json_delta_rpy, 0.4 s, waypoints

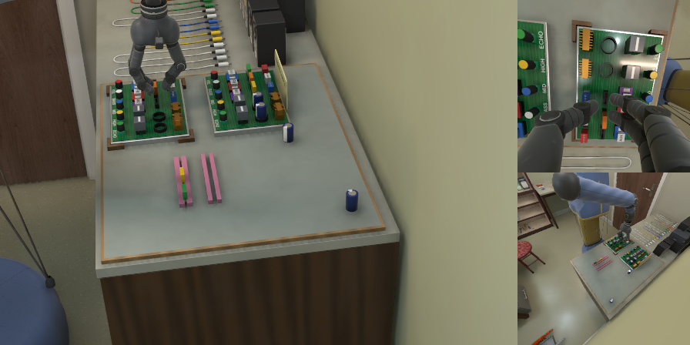R 615 56 87, -6 -1 -100, -99 -16 6, 16, tips 0 -20 177, 15 19 178, -15 18 178. Base. Camera 878 -1714 1112, -1 81 -59, 100 0 -3

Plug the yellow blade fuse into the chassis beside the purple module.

{"arm": {"position": {"x": 34.0, "y": -137.9, "z": -0.8}, "rotation": {"roll": 0.0, "pitch": -1.5, "yaw": -0.4}, "thumb": {"thumb_x": 0.0, "thumb_y": 0.0, "thumb_z": 0.1}, "index": {"index_x": 0.0, "index_y": -0.3, "index_z": 0.1}, "middle": {"middle_x": 0.0, "middle_y": -0.2, "middle_z": 0.1}}, "base": {"forward": 0.0, "left": 0.1, "turn_left": 0.0}}
